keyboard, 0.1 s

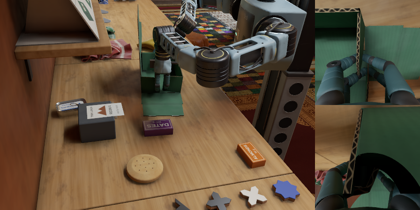R 6 556 1271, -60 80 -2, 4 0 -100, 48, tips 19 -25 131, 19 38 131, -19 28 131, -19 -26 131. L 32 568 1029, 0 100 0, 3 0 -100, 0, tips 18 -5 124, 19 -19 129, -19 -6 126, -19 8 126. Base. Camera 1396, 2 53 85, 100 -3 0

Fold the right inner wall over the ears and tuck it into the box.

R> a1 r1 w1 x6 thumb 0 2 0 ring 0 1 0
